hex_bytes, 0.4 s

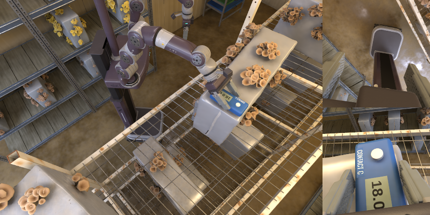R 264 658 392, 60 61 -52, -65 0 -76, 68. L 136 871 1068, 0 100 0, -9 0 -100, 94. Camera 2235, -3 87 48, 100 3 0

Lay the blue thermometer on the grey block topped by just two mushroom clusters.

7F58048028008008000008027FD801800800800000
